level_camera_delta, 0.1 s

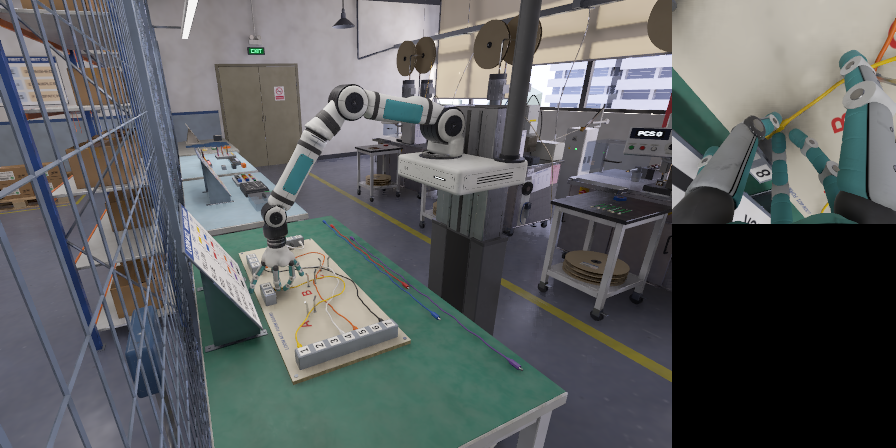R -205 602 1019, 0 100 0, 56 0 -83, 13, tips 0 -19 152, 93 -30 143, 8 12 147, -10 3 146, -92 -30 143. Base. Camera 1443, -1 36 93, 100 4 0

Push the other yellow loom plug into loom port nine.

R503501503500500500487t500521488i500500500m500500500r510499498l499500500 B500500500
